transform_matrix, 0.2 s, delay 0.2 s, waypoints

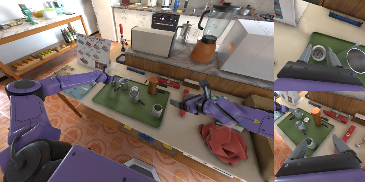R 486 -78 217, 56 52 -64, 67 -74 0, 86. L 650 443 53, 70 3 -71, 4 -100 0, 50. Base. Camera 124 27 631, 62 23 -76, 34 -94 0
right matrix: 0.478 0.673 0.564 0.486 0.433 -0.739 0.516 -0.078 0.765 -0.003 -0.644 0.217; gripper: 0.086
left matrix: 0.711 0.040 0.702 0.650 0.029 -0.999 0.028 0.443 0.703 0.000 -0.712 0.053; gripper: 0.050
base: 0.000 0.000 0.000

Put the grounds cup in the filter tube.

right matrix: 0.478 0.673 0.564 0.485 0.433 -0.739 0.516 -0.078 0.765 -0.002 -0.644 0.217
left matrix: 0.705 0.040 0.708 0.645 0.027 -0.999 0.030 0.431 0.709 -0.002 -0.705 0.100; gripper: 0.040
base: 0.001 0.000 0.001
